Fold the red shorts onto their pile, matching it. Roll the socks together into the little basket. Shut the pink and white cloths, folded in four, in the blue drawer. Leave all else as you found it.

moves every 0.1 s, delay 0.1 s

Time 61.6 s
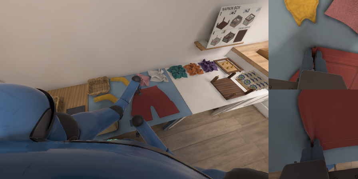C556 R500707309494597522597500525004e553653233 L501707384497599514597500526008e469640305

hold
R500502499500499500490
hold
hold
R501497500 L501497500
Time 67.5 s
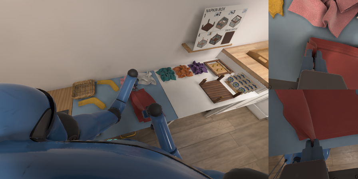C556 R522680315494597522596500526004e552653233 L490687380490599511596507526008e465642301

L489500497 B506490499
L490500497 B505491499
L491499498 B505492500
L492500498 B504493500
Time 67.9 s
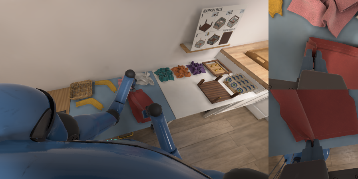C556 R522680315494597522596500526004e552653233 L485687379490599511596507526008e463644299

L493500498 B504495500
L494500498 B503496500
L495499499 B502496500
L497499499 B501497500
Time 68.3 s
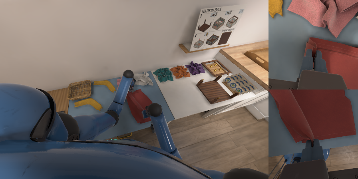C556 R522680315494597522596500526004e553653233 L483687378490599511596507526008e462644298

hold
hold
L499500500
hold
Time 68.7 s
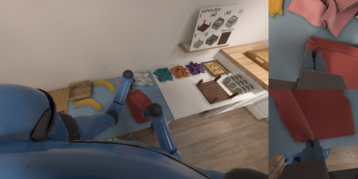C556 R522680315494597522596500526004e553653234 L482687378490599511596507526008e462645298

hold
hold
R505502501499500502500 L506501501500500501500
R511505503499500505500 L511502503500500502500
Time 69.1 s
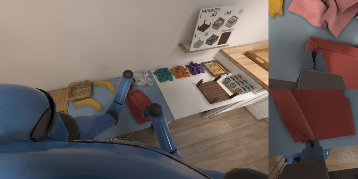C556 R523680315493597522596501526004e553653233 L482687378490599511596507526008e462645297

R516507504498500507500 L515502505499500503500
R518508504498500508500 L519503506499500504500
R520509505498500509500 L521505506499500505500
R521509505497500509500 L521505506499500504500
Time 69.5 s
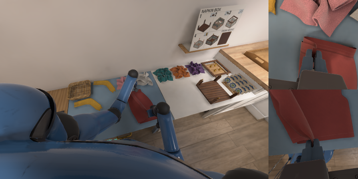C556 R530683317482597519596512526004e553653232 L489689380484598510596513526008e466642301

R520510505497500509500 L519505506499500504500
R518511505498500509500 L518506506499500504500
R517513504498500508500 L517508505500500504500
R516515503497500508500 L515510505500500503500
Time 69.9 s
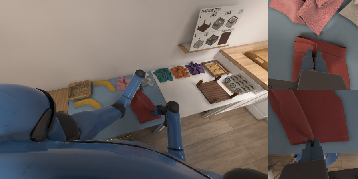C556 R538688319468594515593527526003e553653233 L498692383477597508595520526008e473637307

R515518503497500509500 L515513505499500503500
R515520503497500510500 L515514506499500504500
R515520503497500509500 L514515505499500504500
R513518503497500508500 L513515504499500503500
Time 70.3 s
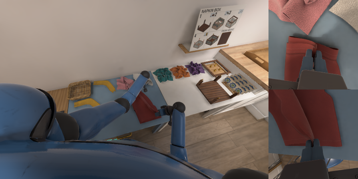C556 R545697321455589511588541524003e554653236 L505698385472596507593526526008e479631312

R510515502498501507500 L510512503500500502500
R508512501499501505500 L507508502500500501500
R504506500499500502500 L503504501500500501500
hold
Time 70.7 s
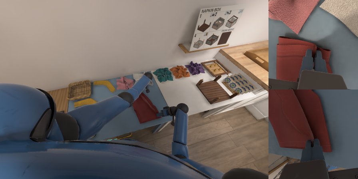C556 R549703322447584509583550523003e555652240 L508703386468595505592529526008e485624318

hold
hold
R502500500501500499510 L502500501500500498510
R504500501501500498520 L504501501501500497516
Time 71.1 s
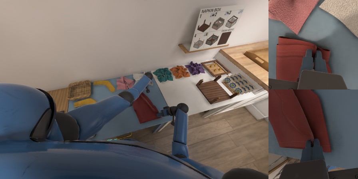C556 R549703322447585509584550523003e556652241 L509703386469595506592529526008e486623319

R505500501501500496500 L504501501501500496500
R506500502501500495532 L505501501501500496528
R506501502501500495500 L507500501502500495500
R507500503501500495519 L508501501502500495515
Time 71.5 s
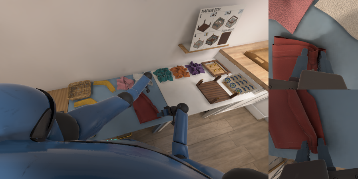C556 R551703323452587510586544524028e556652240 L511703387474596507594523526032e485624318

R509500503502500494500 L509501502502500494500
R510500503502500493500 L511500502502500493500
R511500503502500493500 L513499503502501493500
R512500504502500492507 L515499503502501493507
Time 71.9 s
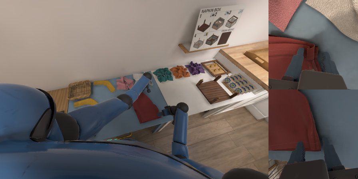C556 R555703324461591513590535525040e555652240 L515704387484598510595513527040e484626316

R513500504502500492500 L515499503502500493500
R513500504502500493503 L513499503502499493503
R513499504502500494500 L511499502501500494500
R512498505502500495500 L508498500501501496500
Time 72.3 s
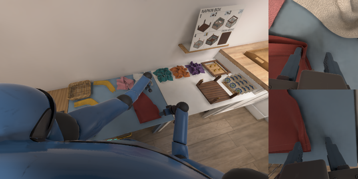C556 R561704326471594515593525526050e555652240 L522703389494599513596503527050e483627316

R511496506501498496500 L505495499501502498500
R511492507501496497500 L502492498501505499500
R510487509502493498500 L502487497502509500500
R509482511502490499500 L502483497502512500500
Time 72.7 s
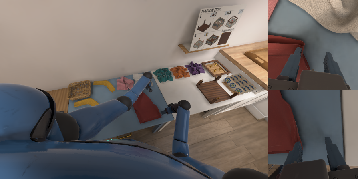C556 R566701329475596516593519530050e556652243 L523701388497599515598499521050e483629314

R509478513502487499500 L502480497502514500500
R508477513502486498500 L502477497502515501500
R507478512501487498500 L502478497502515501500
R507479511501488499500 L502480497502514500500
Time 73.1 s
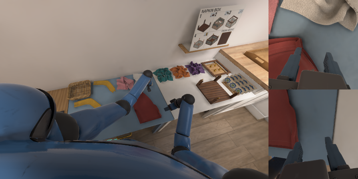C556 R570692334475596514586516548050e559651250 L525691387500598518600500499050e481633310

R505483510501490500500 L502484497502511500500
R504487507501493500500 L502487498501509500500
R502493504501496500500 L501493499
L500498500500501500500
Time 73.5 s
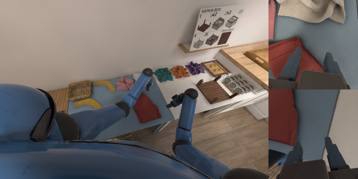C556 R572685338473596512579514560050e562649257 L525685386504598520599500483050e479634308

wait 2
B500500501
B501499509
B502499524
R500499500 L499500500 B503498540
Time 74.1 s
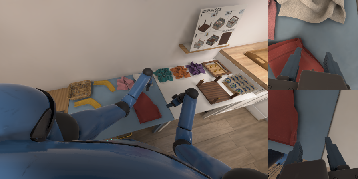C556 R572685338473595513579514560050e562649258 L525685386504598520599500483050e479634308

B504497553
B505496562
B505497566
B505497566
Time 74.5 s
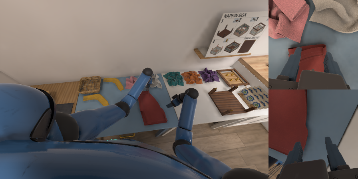C556 R572685338473595513579514560050e562649258 L525685386504598520599500483050e479635308

B504497559
L500499499 B503497549
B503498535
B502499519
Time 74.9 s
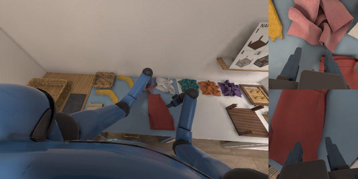C556 R572685338473596512579514560050e562649257 L525685386504598520599500483050e480635307

hold
hold
hold
hold
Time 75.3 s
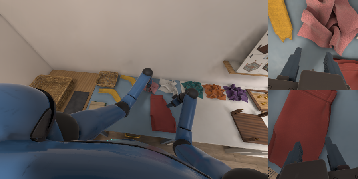C556 R572685338473596512579514560050e562649258 L525685386504598520599500483050e479635307

hold
L500500500
R500500501501499499500 L501500498500504501500
R500500503502497498500 L502500495500508501500
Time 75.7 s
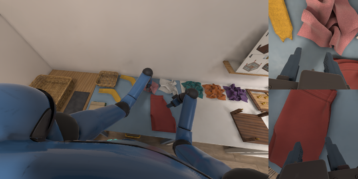C556 R572685338473596513579514560050e562649258 L525685386504598520599500483050e479635308

R500500504503496497500 L502499493500510501500
R501500504504495497500 L502499492500512502500
R501500504504494496500 L503499491500515502500
R501500505504494496500 L503500490500516503500
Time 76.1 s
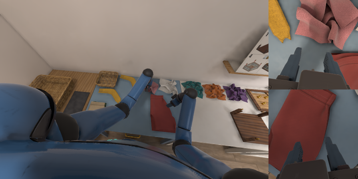C556 R572685340476596515575509565050e562649258 L526685383504598520595502469050e479636306

R500501506505494496500 L503500489500517503500
R500501507505493495500 L503500488500518503500
R501500507505493495500 L504500489500518503500
R501500507505493496500 L504500490500518502500
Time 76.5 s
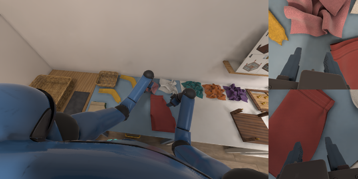C556 R573685343481596520568498574050e561649257 L528685378505598518582506442050e479638303

R500501507505493496500 L504500490499518502500
R500501507504493496500 L504500490499517502500
R500500507503493497500 L505500492500516502500
R500500508502493497500 L505500494500515502500
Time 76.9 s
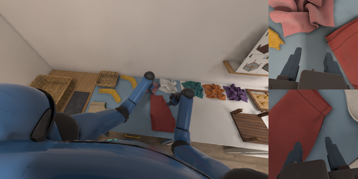C556 R573686346485596524559489580050e560649257 L530685374507598516563508423050e478639301

R499501508501493498500 L505499496499514501500
R499501507501493499496 L505500498499513500496
R498501508500493499500 L505501499499512500500
R497502508499494500500 L505502499500511500500
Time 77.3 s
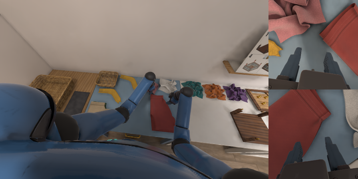C556 R573686349485596524550486586050e561648261 L532685372509599514545508411050e479638301

R496503509499494500500 L506502499500511499500
R495503510499493500500 L506503499499511498500
R495504511498492500500 L506504499498510498500
R494505512497492501500 L506506499499510498500
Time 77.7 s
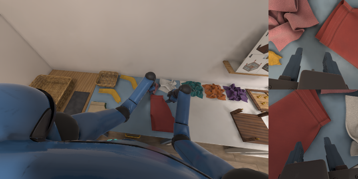C556 R571687353483596521542488590046e561646265 L534686372512599511531507405046e479638302

R493505512497493501500 L507506500499511497500
R493505512498493501500 L507506500499510497500
R493505513498493501500 L507506500499509497500
R492505512498493501500 L506506500499509497500
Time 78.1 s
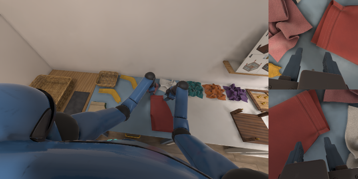C556 R568690358479597515531492595046e562643272 L537689372517598507516504401046e480637303

R492504512498493501500 L505506500499509497500
R493505511498494501500 L506506499499509497500
R493504511498494501500 L506506499499508498500
R494504510498494501500 L505505500499507498500
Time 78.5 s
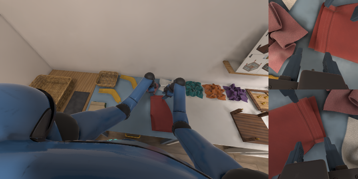C556 R565692364476597509521496598046e563639280 L540692372522598503502502400046e480636305

R495503509498495500500 L504504500499506498500
R495503507498496500500 L504504499499505498500
R495502506499497501500 L503504499499505498500
R497502504499497501500 L502502500499504499500
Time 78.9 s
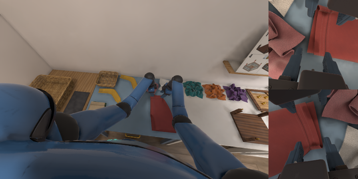C556 R562694368475597504513499599046e563634287 L542694371525597499493501400046e481634307

R499501502
L501500500
R500499500
hold
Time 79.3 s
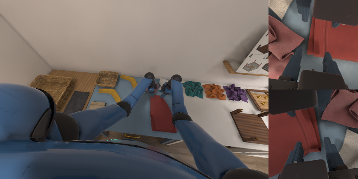C556 R562695369474597502511500599046e563632289 L542695371525597497489500401046e482633308

hold
hold
R500503500 L500503499
R501507500499500499495 L501507499499500500495
R501510500498500499500 L501511500498500501500
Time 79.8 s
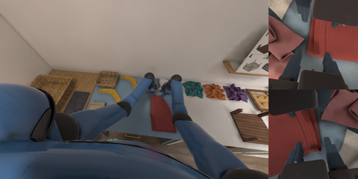C556 R562696369474597502511501599046e563632290 L543696371525597497489500401046e482633308

R500512500497500499500 L501512500497500502500
R500514499497500499500 L502513500
R501514499497500499500 L502513500498500501500
R501513499497500499500 L501513500497500501500
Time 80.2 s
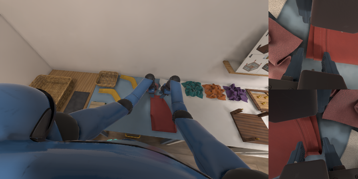C556 R562701369476597498511505599041e563629293 L543702371523597493489496401041e484629311

R500512500498500499500 L501512500497500501500
R500510500498500499500 L501510499498500501500
R500507500 L501507499499500501500
R500503499 L500504500
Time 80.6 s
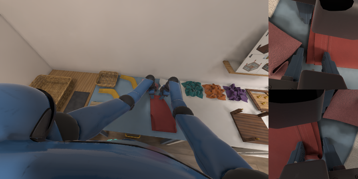C556 R562706369477597494511508599041e564625297 L544706371522597489489492401041e487626315

R500501499
hold
hold
R500501500500500500492 L500502500500500500492
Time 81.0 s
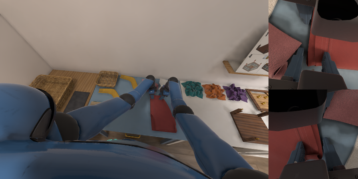C556 R562707369477597494511508599040e564625298 L544707372522597489489491401041e488624316

hold
R500501500
hold
L500502501500500500497
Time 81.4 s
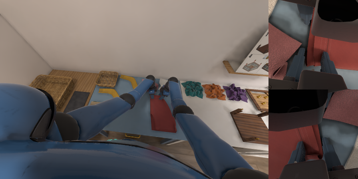C556 R562707369477597494511508599033e564625298 L544707371522597489489491401033e488624316

L500502501500500500490
hold
L499502500501500500509
R500501501500500500490
